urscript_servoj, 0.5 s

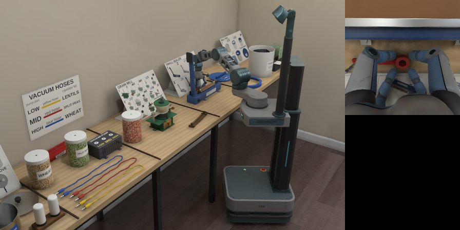R joints 46 9 59 61 0 61 -66, 465 -540 26, 0 0 -100, 98 18 0, 46, tips 0 -33 158, 33 0 157, 0 33 157, -32 0 157. Torso joints 580. Base. Camera 549 2475 1280, 4 -89 -45, -100 -4 -1
servoj([0.8098, 0.1519, 1.0261, 1.0576, 0.0068, 1.0574, -1.1503])
rq_move(181)
set_thumb([0.000, -0.033, 0.158])
set_index([0.033, 0.000, 0.157])
set_middle([0.000, 0.033, 0.157])
set_ring([-0.032, 0.000, 0.157])
set_torso([0.580])
set_base([0.000, 0.000, 0.0000])

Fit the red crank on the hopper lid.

servoj([0.8093, 0.1525, 1.0385, 1.0605, 0.0071, 1.0402, -1.1505])
rq_move(194)
set_thumb([0.000, -0.028, 0.158])
set_index([0.029, 0.000, 0.157])
set_middle([0.000, 0.029, 0.157])
set_ring([-0.028, 0.000, 0.157])
